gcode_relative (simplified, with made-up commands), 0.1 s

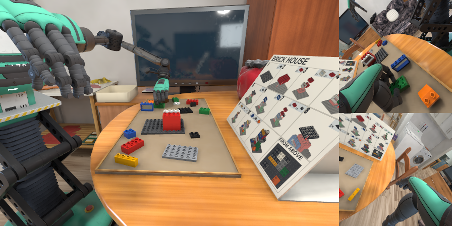R 498 -117 241, 0 0 -100, 100 -1 0, 96, tips 15 -12 123, 21 106 124, 4 107 126, -13 107 122, -28 104 102. L 362 460 23, 1 -2 -100, -20 98 -2, 8, tips 17 -29 106, 18 -61 108, 7 -43 67, -10 -41 60, -21 -40 55. Base. Camera 778 -288 287, -40 85 -34, 91 42 -3

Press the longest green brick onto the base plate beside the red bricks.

T2 G91 G1 X0.0 Y0.0 Z0.0 A0.0 B0.0 C0.0 S5.9
